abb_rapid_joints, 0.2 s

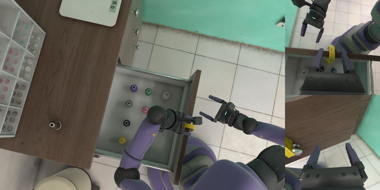R joints -31 53 -16 112 -123 -13 -25, 279 -193 80, 82 41 -39, 45 -89 0, 68. L joints 53 16 -57 100 -91 91 -65, 260 -65 190, -50 -50 -71, -70 71 0, 46. Torso joints 233. Camera 333 92 1098, 12 -8 -99, -53 -85 0
T_ROB_R: MoveAbsJ [-31.0,52.7,-16.4,111.6,-123.1,-12.9,-25.1], vmax, fine, tool0;
T_ROB_R: g_MoveTo 68.0;
T_ROB_L: MoveAbsJ [52.6,16.3,-57.3,100.3,-91.3,91.1,-64.7], vmax, fine, tool0;
T_ROB_L: g_MoveTo 46.5;
Set_torso [232.7];

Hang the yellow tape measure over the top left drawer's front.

T_ROB_L: MoveAbsJ [54.8,17.2,-55.3,101.9,-88.6,93.0,-62.4], vmax, fine, tool0;
T_ROB_L: g_MoveTo 50.5;
